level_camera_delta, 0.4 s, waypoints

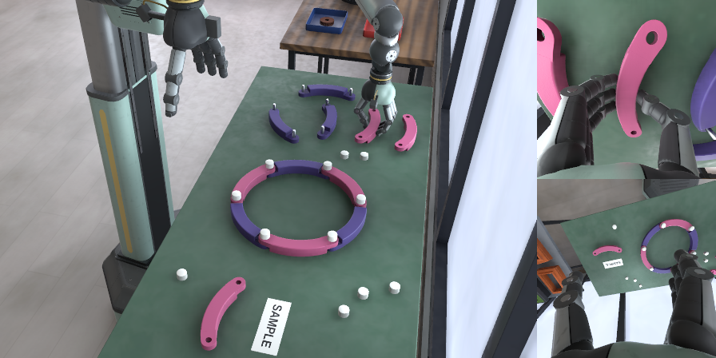R -128 496 878, 0 100 0, 38 0 92, 126, tips 0 -75 145, 23 74 147, 0 74 147, -23 74 147. L 308 910 1389, 0 100 -1, -92 0 38, 25, tips 0 21 144, 23 -20 146, 0 -21 146, -23 -20 145. Base. Camera 934, 0 62 78, 100 -1 0

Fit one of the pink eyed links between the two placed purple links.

R500500500500500500500 L497469502500501500485t500487496i500507498m500510497r500507498
